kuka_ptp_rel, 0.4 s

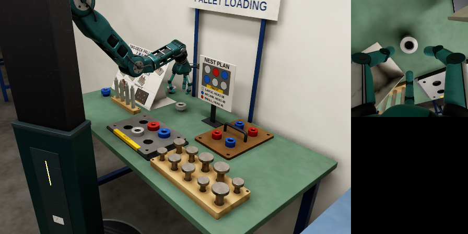R joints 26 33 70 18 -67 152, 583 -211 943, 0 -1 -100, -100 -1 0, 66, tips 0 -41 152, 36 21 152, -36 21 152. Torso joints 778. Base. Camera -803 -679 1511, 84 30 -45, 35 -94 1

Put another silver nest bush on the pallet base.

PTP_REL {A1 0.00, A2 0.01, A3 -0.34, A4 0.04, A5 0.30, A6 -0.11}
SET_torso({t1 -34.5})
